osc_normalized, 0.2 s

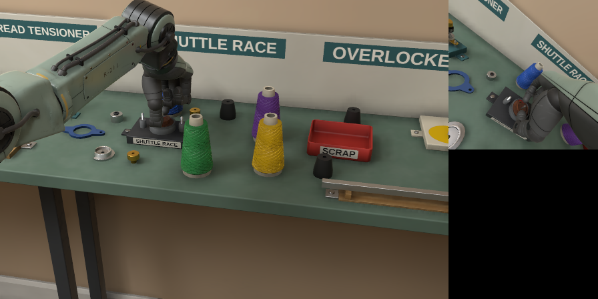R 628 65 38, 0 0 -100, 94 35 0, 12, tips 23 33 129, 24 76 131, 8 53 81, -13 49 72. Camera -157 -558 546, 74 45 -50, 53 -85 1

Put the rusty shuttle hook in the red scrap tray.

[-0.001, -0.001, 0.021, 0.000, 0.000, 0.000, 1.00, 0.000, 0.000, 0.000, 0.000, 0.000, 0.000, 0.000, 0.000, -0.008, 0.000, 0.000, -0.007]
